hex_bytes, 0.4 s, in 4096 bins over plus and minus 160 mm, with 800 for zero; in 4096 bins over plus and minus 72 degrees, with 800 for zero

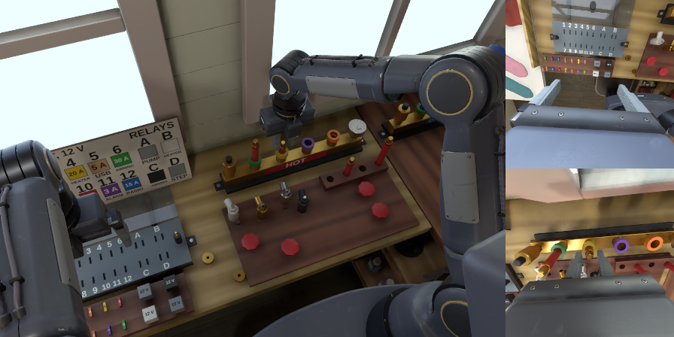R 80 780 559, 0 100 0, 94 0 35, 28. L -252 606 225, 0 100 0, 94 0 35, 110. Base. Camera 884, 1 85 53, 100 -1 0

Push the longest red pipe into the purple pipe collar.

76399B67E800800800BE5800800800800800800000800800800
